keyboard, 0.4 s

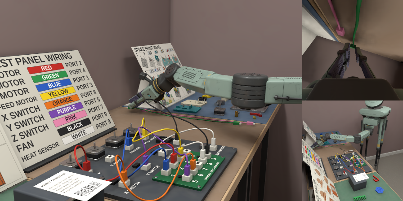R -73 311 1344, -67 56 49, -39 30 -87, 15. Base. Camera 1199, 0 22 98, 100 0 0

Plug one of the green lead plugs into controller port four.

> d14 r82 s40 k3 q3 l10 x7
